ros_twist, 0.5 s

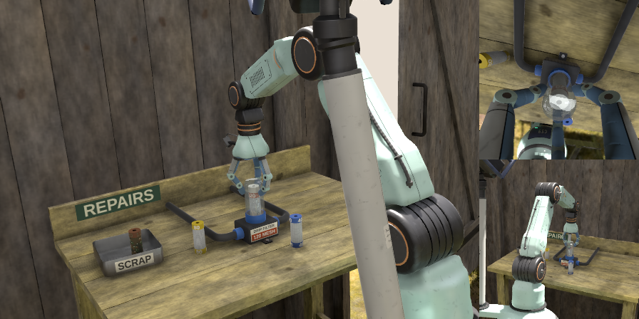R 484 -149 958, -1 0 -100, -54 -84 0, 43, tips 0 -29 145, 24 16 145, -27 13 146. Base. Camera -421 810 1426, 67 -68 -28, -72 -69 -7

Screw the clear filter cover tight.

twist: {linear: {x: -0.001, y: -0.002, z: 0.000}, angular: {x: 0.00, y: -0.01, z: -0.48}}
gripper: {position: 0.028}
thumb: {thumb_x: 0.000, thumb_y: 0.000, thumb_z: 0.000}
index: {index_x: 0.002, index_y: -0.002, index_z: 0.000}
middle: {middle_x: 0.000, middle_y: 0.000, middle_z: 0.000}
cmd_vel: {linear: {x: 0.000, y: 0.000}, angular: {z: 0.000}}
